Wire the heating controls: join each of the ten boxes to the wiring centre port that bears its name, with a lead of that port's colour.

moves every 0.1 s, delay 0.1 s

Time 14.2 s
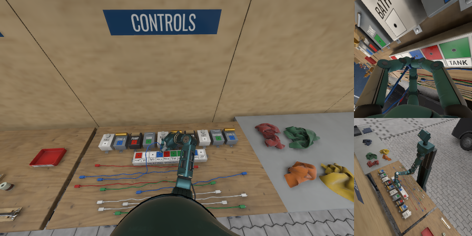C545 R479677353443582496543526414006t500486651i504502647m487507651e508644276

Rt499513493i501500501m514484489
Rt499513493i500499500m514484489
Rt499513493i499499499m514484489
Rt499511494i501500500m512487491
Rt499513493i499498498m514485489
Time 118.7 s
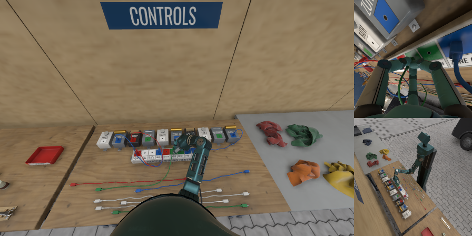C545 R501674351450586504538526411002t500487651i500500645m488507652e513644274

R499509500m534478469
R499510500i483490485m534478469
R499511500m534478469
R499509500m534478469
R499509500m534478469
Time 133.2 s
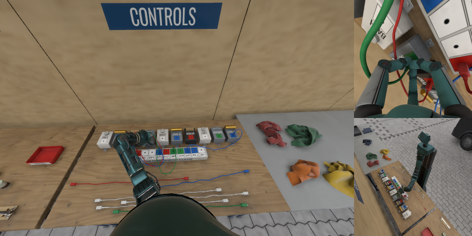C545 R450671370503587549412525460002t500487651i500500645m488507651e473636283

R500504500500500500500t500526483i481489483m532481474
R500503500t500520489i488493490m525485482
R500503500t500506497i503502502m510494495
R500500501497500500500t500495501i516509507m497502501
R500497503495500500500t500493501i518511507m495503501
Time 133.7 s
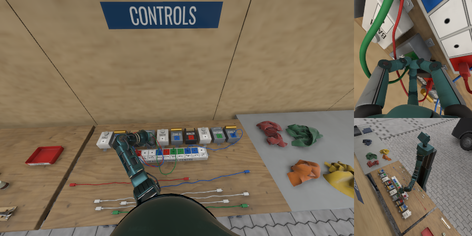C545 R450670368503587550412525461003t500486651i500500646m487507652e473636281

R500494505493501501500t500494501i516509506m495503501
R500491506494501501500t500495500i507504502
R501490505494501501500t500497500m499501500
R500490504494501500500
R501490505494501500500i499500500
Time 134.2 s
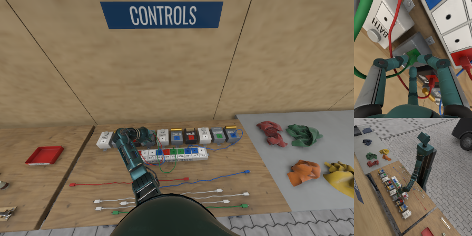C545 R451667370502591541411520459026t500478652i518510653m482510653e472632286

R501492505494501501500t500502499i496498498m504498498
R501495506t500507497i491495496m509495496
R500498505t500510496i488493494m513493494
R500499503t500508497i490494495
R500500501t500496503i507504503m493504503
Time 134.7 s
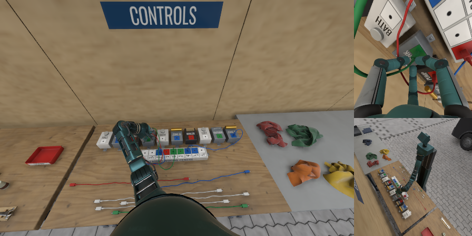C545 R451664372502594534410517459010t500484650i511506649m490506649e470628292

Rt500492504
Rt500499503i507504504m497502504
Rt500504501i505503503m501500502
hold
Rt500506499m504498500
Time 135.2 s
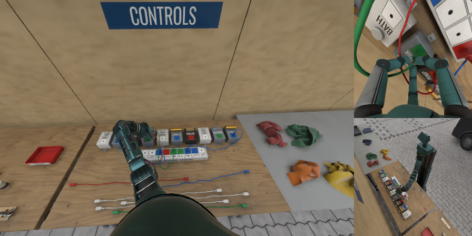C545 R450664373502594535410517459014t500484653i512507650m487508652e470628292

Rt500506500m504497500
Rt500505500m505497500
Rt500505500m505497500
Rt500506500m505497500
Rt500501500m505497500
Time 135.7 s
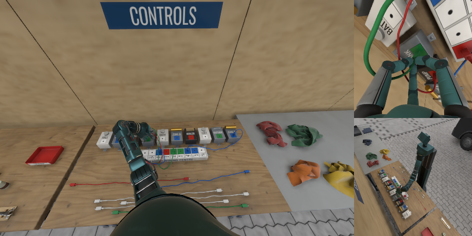C545 R450664373502594535410517459005t500491653i513507651m492505653e470628292

Rm506497499
Rt500503498i502501501m504498498
Rt500514493i490494495m514492490
Rt500523486i479488486m525485478
Rt500528481i471483478m532481469
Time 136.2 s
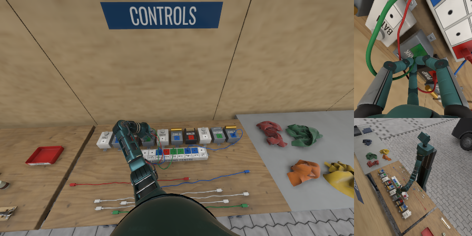C545 R450664373502594534410517459001t500493653i513507650m495503653e470628292

hold
hold
R500501500
R500501497
R500502495
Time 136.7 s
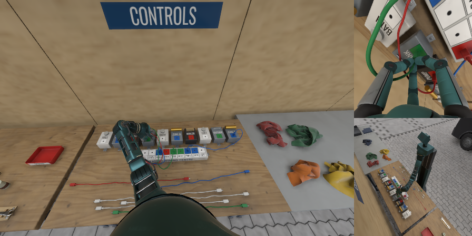C545 R451664372502594534410517459000t500494652i512507650m495503653e470628292

R500504496
R500505498
hold
hold
R501505501
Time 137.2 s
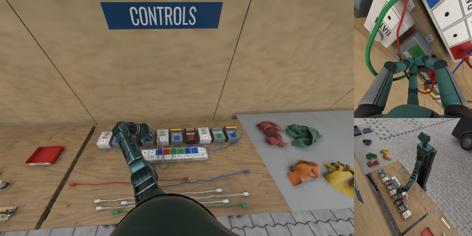C545 R450664371501594535410517459000t500494652i511506650m495503653e470629291

R502505502
R502506502
R501508501
R501510500499500499500
R501512500
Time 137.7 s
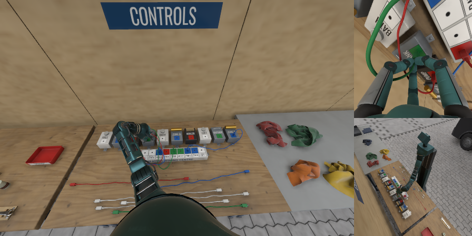C545 R450664372501594535410517459000t500494652i511507650m495503653e470629292

R501513500
R502514500
R502514500
hold
hold
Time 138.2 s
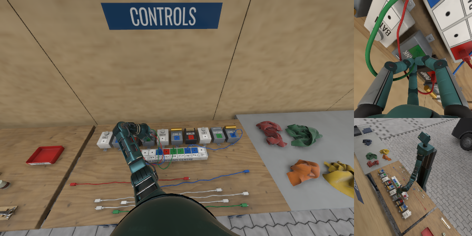C545 R450665372501593536410517459000t500494652i511507650m496502652e470629292

R502514502
R503514503
R503515503
R502516502
R502515501t500527481
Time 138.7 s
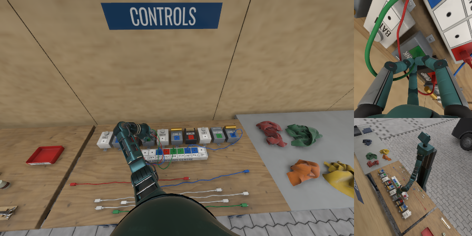C545 R451665373502594535410517459000t500494652i511507650m496502652e470629293

R502516500
hold
hold
R501509500499500500500i473484479
R500503500500500500500m531482471
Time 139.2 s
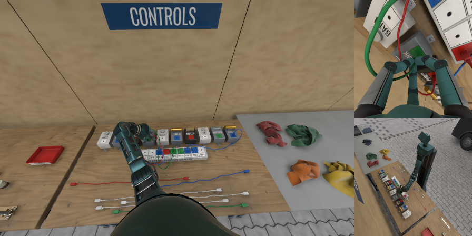C545 R450665373501593536410517459000t500495652i511507650m496502652e470629293

R500500500t500517488i480488487m522487481
R500499500t500499496i495497497m502499494
R500498499t500486500i506503502m488507500
R500497499t500484501i508504503m485509501
R500495499t500484502i509505504m484509503
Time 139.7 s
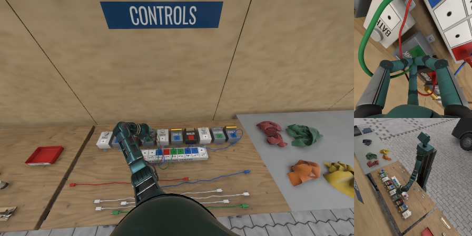C545 R451665371501593535410517459009t500487651i513507650m491505650e470629290

R500494500t500489501i504503502m492505502
R500489500m498501500
R500484498
R500476496t500504499i494497498m505497498
R500470494t500511496i487493493m512493494
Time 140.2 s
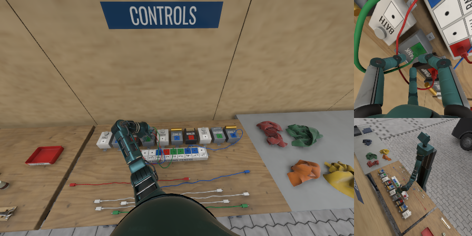C545 R451660371501593536410517459031t500473653i519511653m481511652e470629291

R500466494t500518493i480489489m519489490
R497467492500500501500t500515493i483490489m517490490
R484478483501500506500t500495503i511506505m490505505
R470490474502500513500t500489506
R460499468503501523500
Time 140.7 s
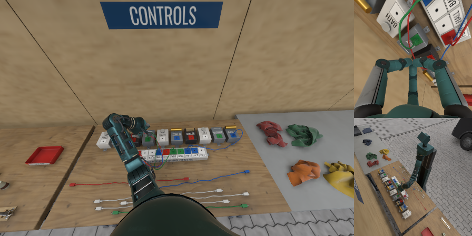C545 R446645365496593537409512459009t500485649i510506648m490506649e467627291

R457500466504502531500
R457503466502503535500
R458505467500504535500
R457507468495506535500
R456508467491509534500
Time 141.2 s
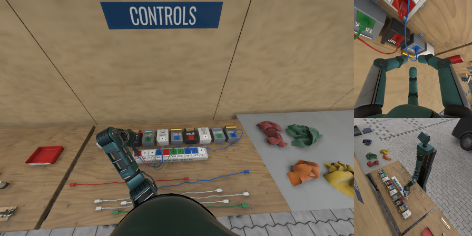C545 R423646348451577542414464464026t500478653i519511652m482511652e470635280

R455508467486511531500
R455509467481512528500
R456509470477513524500
R457509471475514521500
R459508472472514518500
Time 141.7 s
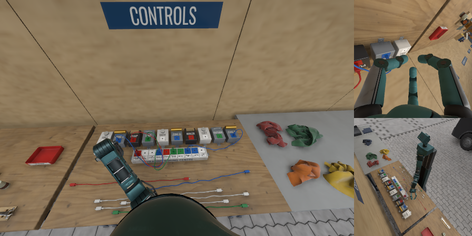C545 R400649331426557536439421499026t500478653i519511652m482511652e472640273

R462508473470514515500
R466508474468513511500
R468509474467512507500
R470510474466511503500
R471511475466510499500
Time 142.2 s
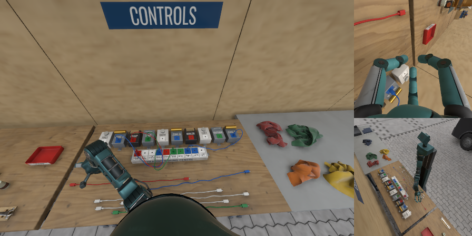C545 R382654317422558524461426554026t500478653i519511652m482511652e467637274

R471513477468508496500
R470515479471507494500
R471516482479504495500
R474515485488502497500
R481512489495501499500
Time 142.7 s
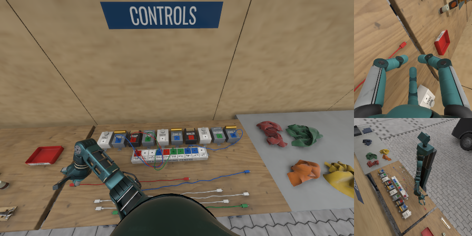C545 R368661305429570502465463586026t500478653i519511652m482511652e455627280

R489507493
hold
hold
hold
hold
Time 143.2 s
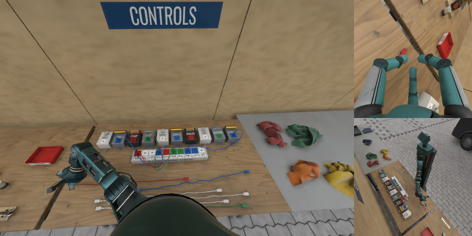C545 R363664302429571501466465587026t500478653i519511652m482511652e452624280

R500501500
R500506500e500505500
R500514500e500514500
R500521500e500522500
R500524500e500524500
R500523500e500523500
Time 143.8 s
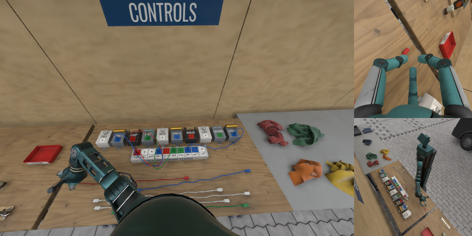C545 R363664303429571501466465587026t500478653i519511652m482511652e452624280

R500518500e500519500
R500509500e500511500
hold
hold
hold
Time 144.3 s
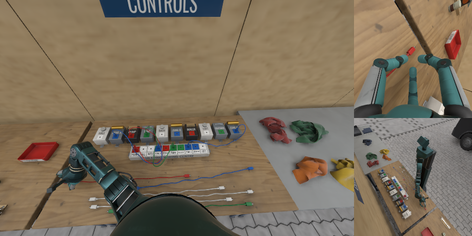C545 R363664303429571501466465587026t500478653i519511652m482511652e452624280

hold
R493506499
R485511498500499500500
R480514497
R480514498
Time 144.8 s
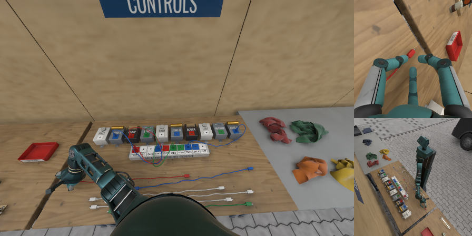C545 R359667302429571501465465587026t500478653i519511652m482511652e450622280

R484515498
R489515499
R493513500
R495510500t500503500i498499500m502499500
R498506500t500505500i496498500m504498500
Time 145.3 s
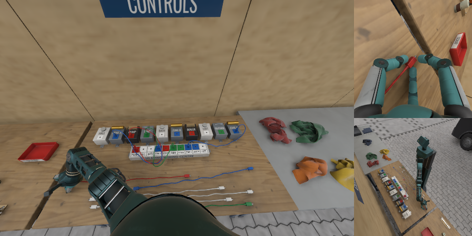C545 R353674301429570500465465587026t500480652i519511652m482511652e443614282

R500506500
R500507501t500502500i496498500m504498500
R500509501t500501499i497498498m503498498
Rt500505497i492495495m509495495
R501509500t500510495i487492492m514492492
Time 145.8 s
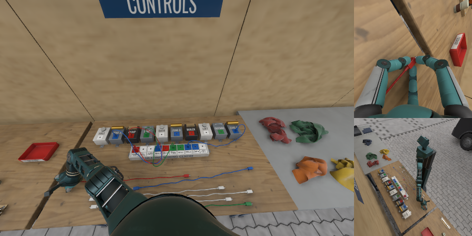C545 R351675302428570500466464587014t500485651i513508651m486508651e440611283

R501507500
R501500500
R502491500i495497497
R504479500i496498498
R508471499t500508497i501500501m511493494
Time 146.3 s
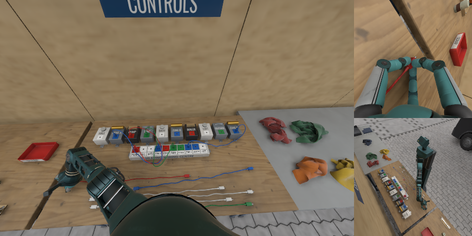C545 R353673301429571501465465587007t500486651i505503646m487508651e442613282

R508478499t500506497i503502502m508494495
Rt500508496i502501501m510493494
R500499500t500506497i502501501m508494495
Rm508494495
Rt500502499i503502502m503496498
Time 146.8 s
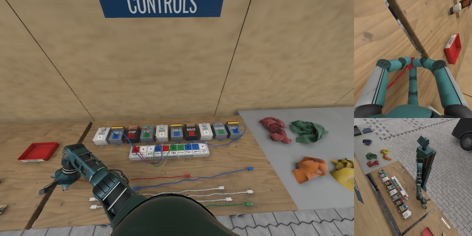C545 R355666301429571501465465587009t500486651i507504647m487508651e445617281

Rm504496498
Rt500503499m504496498
Rt500504499i500500501m504496498
Rm504496498
R501498501501500500500t500506497i497498498m507494496
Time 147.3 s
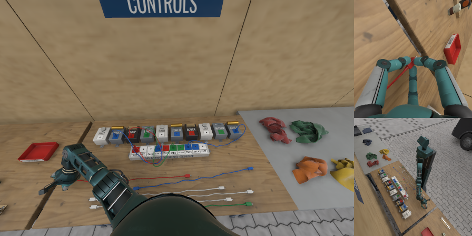C545 R355665301429571501465465587011t500485651i509505650m486508651e445617281

R506493501504499501500t500507497i496498498m508493496
R512487502508496502500t500508497i496498498m509493496
R518481504514493503500t500507497m509493495
R520476506520491503500t500508497i498499499m510492495
R522476506524490504500t500510495i496498497m513491492
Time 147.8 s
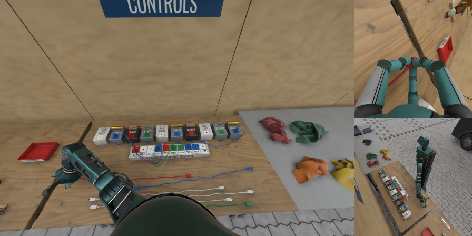C545 R360659303427568506461451578008t500486652i506503648m486508652e449622278

R521478507526490504500t500512494i494496496m515489491
R521480508527490504500t500514493i492495495m517488489
R520482509528490503500t500516491i492495494m519487487
R522484509528490502500t500518490i491495494m521485485
R524486509528490500500m521485485
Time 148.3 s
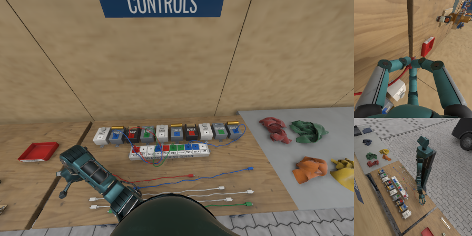C545 R369649307421557520455422544005t500486652i503502646m487508652e457632272

R527487509527490498500t500516491i495497497m519486487
R530488509527489496500t500517490i493496496m521485485
R535489509527489494500m521484485
R539491508526490492500i494496496m521484484
R543492507525491489500m521484484
